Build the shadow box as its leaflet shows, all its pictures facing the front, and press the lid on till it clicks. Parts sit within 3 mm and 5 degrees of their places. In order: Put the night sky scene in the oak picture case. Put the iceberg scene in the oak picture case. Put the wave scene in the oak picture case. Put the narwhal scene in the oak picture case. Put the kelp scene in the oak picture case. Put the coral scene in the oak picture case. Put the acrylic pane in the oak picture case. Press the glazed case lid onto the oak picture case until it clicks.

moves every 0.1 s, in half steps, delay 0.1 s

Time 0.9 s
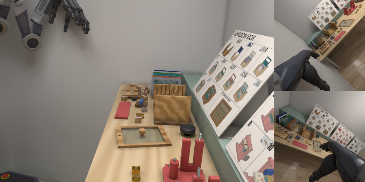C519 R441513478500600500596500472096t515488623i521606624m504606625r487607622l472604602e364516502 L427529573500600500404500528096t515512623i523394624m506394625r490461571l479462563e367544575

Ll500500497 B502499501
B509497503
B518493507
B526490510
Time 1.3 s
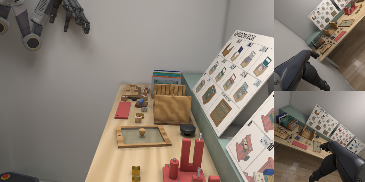C519 R442512478500600499596500473096t515488623i521606624m504606625r487607622l472604602e365516501 L428529572500600500404500527096t515512623i523394624m506394625r490460566l478461559e368544575

B534487513
B541485515
B547483518
B551482520
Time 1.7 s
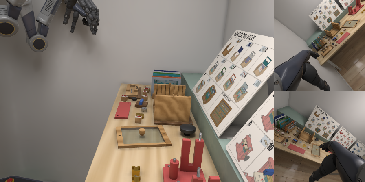C519 R458513472500600500597500477096t515488623i521606624m504606625r487607622l472604602e378516494 L440529566500600500403500523096t515512623i523394624m506394625r490460566l478461559e378544567

B554480521
B556479521
B557479521
L496498498 B557480521
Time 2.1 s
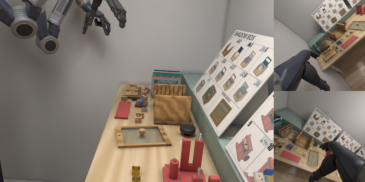C519 R481513466500600500599500483096t515488623i521606624m504606625r487607622l472604602e399516483 L457529559500600500401500517096t515512623i523394624m506394625r490460566l478461559e395544556

B555481521
B551482520
B546483518
B540485515
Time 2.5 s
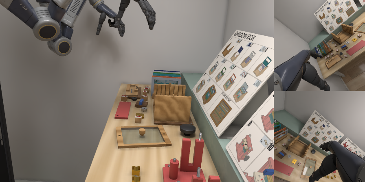C519 R505513462499600500599500489096t515488623i521606624m504606625r487607622l472604602e422516473 L475529553500600500401500510096t515512623i523394624m506394625r490460566l478461559e413544546

B533488513
B525490510
B517493507
B509497503
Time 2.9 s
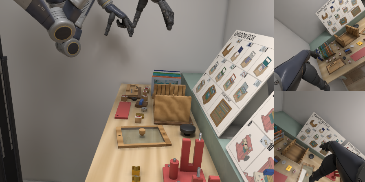C519 R518513460500600500600500493096t515488623i521606624m504606625r487607622l472604602e436516468 L485529550500600500400500507096t515512623i523394624m506394625r490460566l478461559e424544540

hold
hold
hold
hold
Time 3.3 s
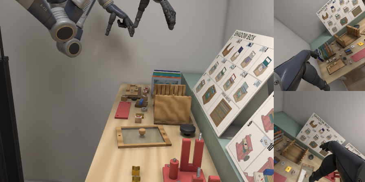C519 R518513461500600500600500493096t515488623i521606624m504606625r487607622l472604602e438516467 L485529550500600500400500506096t515512623i523394624m506394625r490460566l478461559e426544539

hold
hold
hold
hold
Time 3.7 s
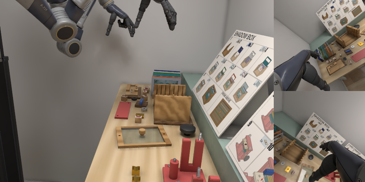C519 R519513460500600500600500493096t515488623i521606624m504606625r487607622l472604602e439516467 L486529549500600500400500507096t515512623i523394624m506394625r490460566l478461559e426544539

R497498495 L498498500t500499500i500502500m500501500
R497502483501500496500 L504504499500494500500t500491501i500512501m500509500
R497504465501498492500 L514510500500488500500t500488501i500515501m500512500
R498510437500496488500 L530518505502478498500t500486501i501513500m500512500
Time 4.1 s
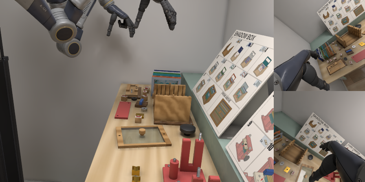C519 R519513458502600500600498494096t515488623i521606624m504606625r487607622l472604602e439516466 L486530550500600500400500503090t515507624i523403625m506400625r490460566l478461559e426544539

R498514413501496482500 L545526509503470496500t500489500i501512500m500512500
R495514400501496480500 L549530510503466496500t500489500i500512500m500512500
R495514400501496480500e496538461 L549532510503464496500t500487500i500512500m500512500
R495516402501496478500e494536461 L551532512503462496500t500488500i500512500m500512500
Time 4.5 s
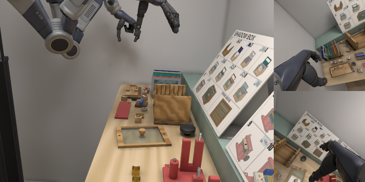C519 R519516439515599501599485497096t515488623i521606624m504606625r487607622l472604602e438525459 L496536552501600501402501481058t515491624i524420625m506416625r490460566l478461559e426545535

R495516402499496478500 L551532512503462496500t500490500i500512500m500512500
R497516402499496480500 L551530512503464496500t500491500i500512500m500512500
R497514400501496480500 L551530512503464496500t500490500m500512500
R496516400501496478500 L551532510505464497500t500490500i500506500m500510500
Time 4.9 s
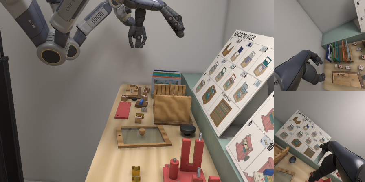C519 R519520418531595501595469500096t515488623i521606624m504606625r487607622l472604602e437533449 L508543556502600503411503454030t515478625i524435626m506431626r490460566l478461559e427546533

R496516400501496478500e497524455 L551532510505464497500t500491500m500505500
R497516402501496478500e505516458 L549530512503464496500t500496500i500502500m500503500
R497516402501496478500e509514457 L549530512503464496500t500499500i500502500
R497516402501496478500e515510458 L551530512502464498500t500495498i499503499m500504499r500500499l501499499
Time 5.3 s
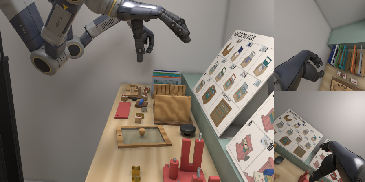C519 R520523396546589503589454503096t515488623i521606624m504606625r487607622l472604602e437538439 L520551558503600505427506432015t515469625i524439626m506439626r490460566l478461559e433544535

R497516402499496478500e523504459 L551530512503464496500t500498500i499500500m500501500r499500500l501500500
R497518404499496478500e531500458 L551530512503462496500i500499500r500500501
R497516404501496478500e539494456 L551530512503464496500r500500501l500500501
R497516402501496478500e545488448 L549530512503464496500
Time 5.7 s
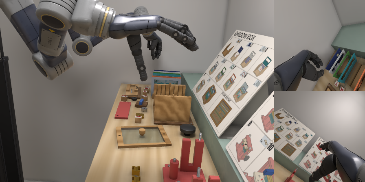C519 R520527375560580505580440506096t515488623i521606624m504606625r487607622l472604602e442539429 L532558561502600508449508414011t515467624i523440625m506440625r490460566l479461559e443541538

R499516407501496480500e545484446 L549530512501464496500
R497512431500498486500 L551530512501464496500
R496504459500498490500 L549530512502466498500
R497500481 L535522510502474498500
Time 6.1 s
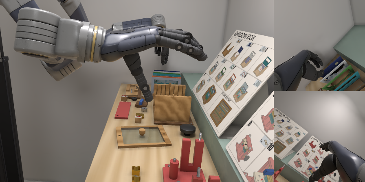C519 R520530357569572508571430507096t515488623i521606624m504606625r487607622l472604602e451536418 L544565564502600510475510404012t515467625i524440625m506440625r490460566l479461560e456534538

L519512507500484498500
hold
L498500502500498498500
hold
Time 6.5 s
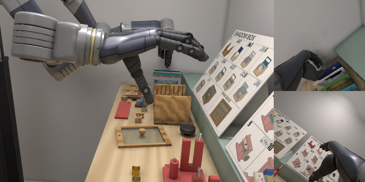C519 R520529356570571508570429508096t515488623i521606624m504606625r487607622l472604602e452536416 L548568565501599510485510402012t515467625i524440625m506440625r490460566l479461560e464529537

L498498500
hold
hold
hold
L496496499
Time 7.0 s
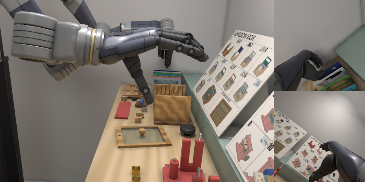C519 R520530356570571508570429508096t515488623i521606624m504606625r487607622l472604602e452536416 L548568565502599510485511402012t515467625i524440625m506440625r490460566l479461560e464529537

hold
R498500500
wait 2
L498516500
L498532500
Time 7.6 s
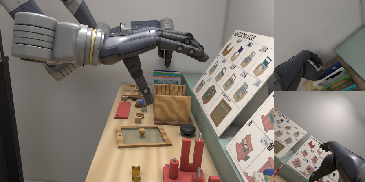C519 R520530356570571508570429508096t515488623i521606624m504606625r487607622l472604602e452536416 L548567565502599510485511402012t515467625i524440625m506440625r490460566l479461560e464529537

L498534500
L498526500502500500500
L498518500
L498512500
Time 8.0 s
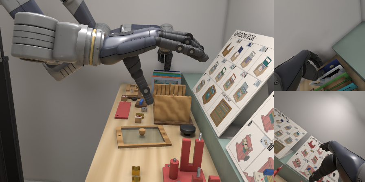C519 R520530356570571508570429508096t515488623i521606624m504606625r487607622l472604602e452536416 L548574565502599511485511402012t515467625i524440625m506440625r490460566l479461560e463530536

hold
hold
Lt500495500i500504500m500504500
Lt500494500i500505500m500505500
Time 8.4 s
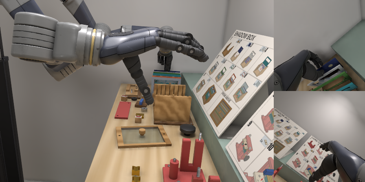C519 R520530356570571508570429508096t515488623i521606624m504606625r487607622l472604602e452536416 L548576565501599511485511402011t515466625i524440625m506440626r490460566l479461560e463530536

Lt500494500i500505500m500506500
Lt500494500i500505500m500506500
Lt500498500i500505500m500501500
Lt500495498i499501499m500502498r500500499
